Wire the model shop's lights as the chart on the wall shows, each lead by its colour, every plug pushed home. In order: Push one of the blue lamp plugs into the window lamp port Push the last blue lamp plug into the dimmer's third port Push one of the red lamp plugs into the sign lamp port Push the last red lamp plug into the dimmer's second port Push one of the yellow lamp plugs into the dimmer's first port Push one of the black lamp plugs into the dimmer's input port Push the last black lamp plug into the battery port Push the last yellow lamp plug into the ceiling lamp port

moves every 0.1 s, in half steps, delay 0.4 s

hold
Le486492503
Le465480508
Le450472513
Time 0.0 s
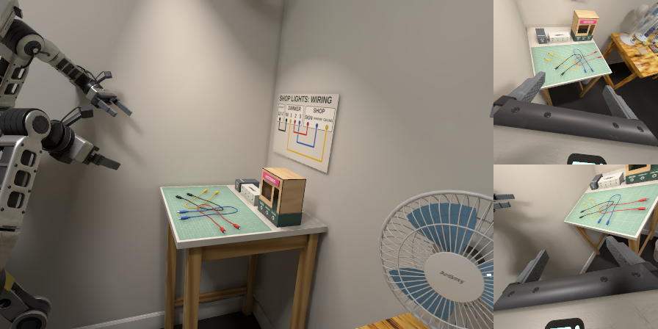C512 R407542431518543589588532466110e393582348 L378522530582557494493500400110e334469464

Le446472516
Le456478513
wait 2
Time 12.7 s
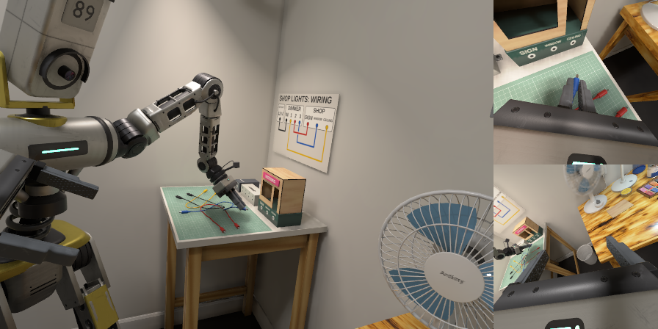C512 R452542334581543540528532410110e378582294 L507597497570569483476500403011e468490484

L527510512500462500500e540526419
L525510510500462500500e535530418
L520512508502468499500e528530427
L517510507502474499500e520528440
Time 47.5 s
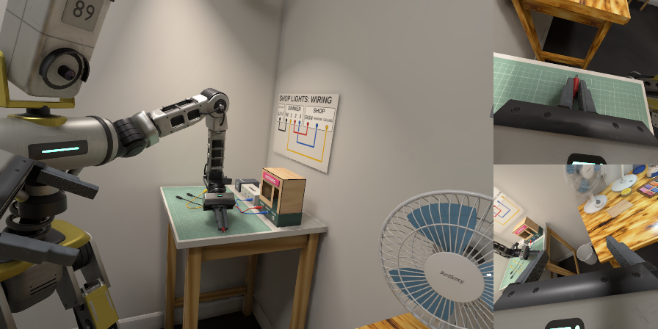C512 R452542335581543540528532410110e378582294 L490607469527565429406500465010e473502487

L504458530500480500500
L505458540500470500500
L507468551500464500500
L507480557500464500500
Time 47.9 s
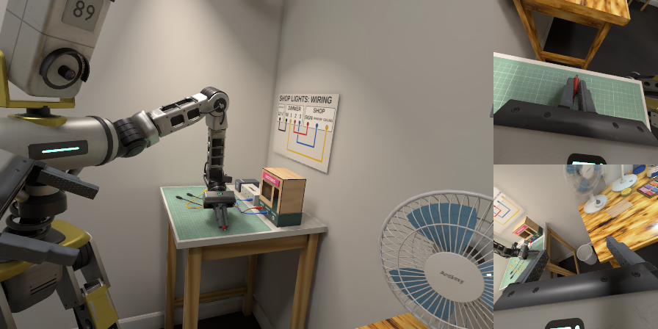C512 R452542335581543540528532410110e378582294 L490604471527565429407500464010e473501487

L508490561499464498500e482498521
L507498563499464498500e483502525
L507502563500464500500e486506522
L507502563500464500500
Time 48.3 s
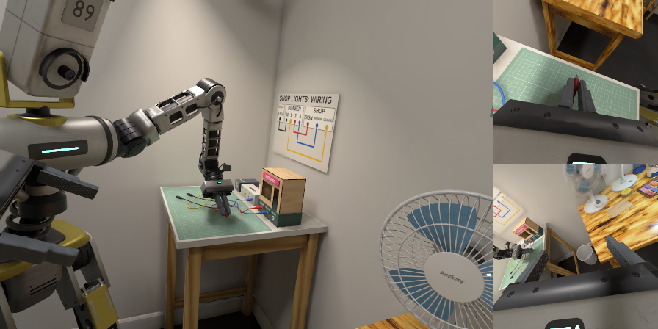C512 R452542334581543540528532410110e378582294 L491596480542565437417500444010e470495485

L505502564500462500500
L505500564500462500500
L507500563500464500500
L507502563500464500500
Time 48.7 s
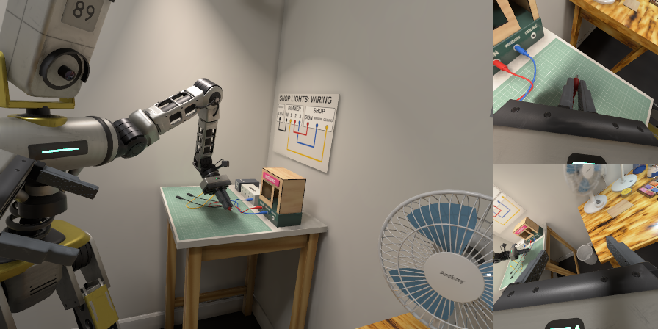C512 R452542335581543540528532410110e378582294 L493596493558565450435500424010e467495489

L505502564500464500500
L505502564502464499500
L505502564503464501500
L505502564501462502500
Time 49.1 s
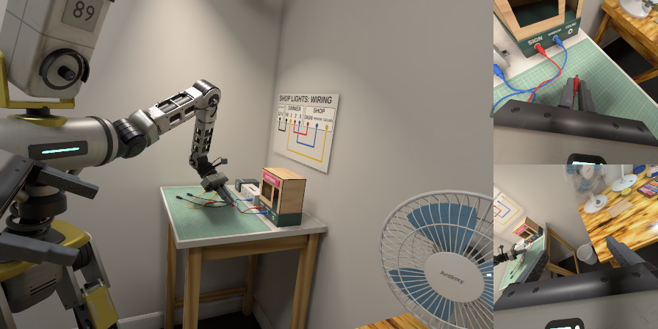C512 R452542335581543540528532410110e378582294 L494596507569565467458500409010e465496492

L505500564500462500500
L505500564500464500500
L505502564500464500500
L507504563500464500500
